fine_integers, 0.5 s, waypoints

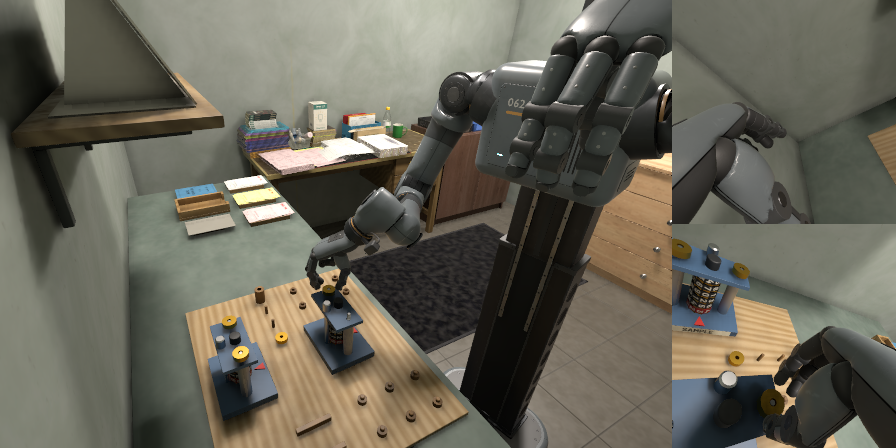R 492 -234 153, 1 1 -100, 61 -79 0, 30, tips 17 22 123, 26 71 125, 6 68 124, -13 41 62. L 580 182 586, -1 0 -100, -100 -1 1, 96, tips 17 13 122, 29 -106 123, 6 -107 125, -18 -107 121. Base. Camera 917 281 674, -57 -66 -48, -76 65 1
49199,-23437,15287,-29724,-10054,-182,3037,1657,2246,12312,2569,7080,12475,560,6786,12398,-1324,4052,6172,57971,18192,58550,22248,-22103,-36,9600,1686,1262,12196,2906,-10596,12349,560,-10688,12460,-1799,-10703,12099,0,0,0

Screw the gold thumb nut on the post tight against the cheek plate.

49333,-23246,15229,-20912,-23420,-237,3071,1656,2340,12335,2545,7026,12486,560,7004,12430,-1320,4051,6650,57915,18047,58564,22261,-22114,-43,9600,1684,1262,12196,2906,-10596,12349,560,-10688,12460,-1799,-10704,12098,0,-1,1
